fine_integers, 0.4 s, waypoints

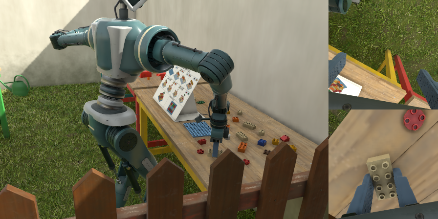R 205 -415 52, 1 1 -100, 79 61 2, 31. L 199 432 283, 0 0 -100, -1 100 0, 110. Base. Camera -615 -1077 653, 58 72 -37, 78 -62 2
20495,-41471,5205,13836,28174,252,3066,19882,43156,28262,119,-31394,-47,11000,0,0,0

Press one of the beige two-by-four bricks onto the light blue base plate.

29056,-27519,5607,9213,30053,310,0,19914,43150,28259,118,-31390,-44,11000,5,-2,-1
